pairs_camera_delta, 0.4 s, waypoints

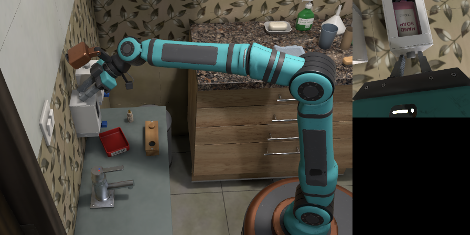R -310 -80 1340, -78 58 24, 30 68 -66, 35. Camera 1202, 0 -70 -72

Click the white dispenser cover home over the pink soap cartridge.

position x=+31 y=-21 z=-12 rotation rx=+0.7 ry=+0.8 rz=-1.5 grip=+11
